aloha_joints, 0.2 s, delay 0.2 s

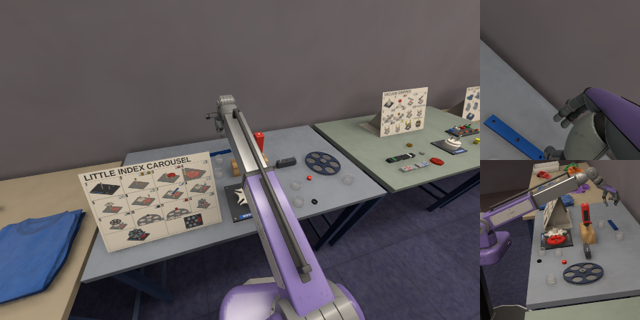R joints -14 106 244 1 -72 -2, 820 218 156, -4 -1 -100, 96 28 -4, 37, tips 15 22 122, 24 74 123, 6 74 123, -9 31 78, -18 32 70. Torso joints 507. Base. Camera 40 167 644, 74 -6 -67, -8 -100 0
[-0.250, 1.858, 0.244, 0.019, -1.248, -0.028, 0.40, 0.015, 0.022, 0.122, 0.024, 0.074, 0.123, 0.006, 0.074, 0.123, -0.009, 0.031, 0.078, -0.018, 0.032, 0.070, 0.507, 0.000, 0.000, 0.000]

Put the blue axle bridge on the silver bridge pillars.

[-0.250, 1.858, 0.244, 0.021, -1.248, -0.029, 0.40, 0.015, 0.022, 0.122, 0.024, 0.073, 0.123, 0.006, 0.074, 0.123, -0.009, 0.031, 0.077, -0.018, 0.032, 0.070, 0.507, 0.001, 0.026, 0.000]
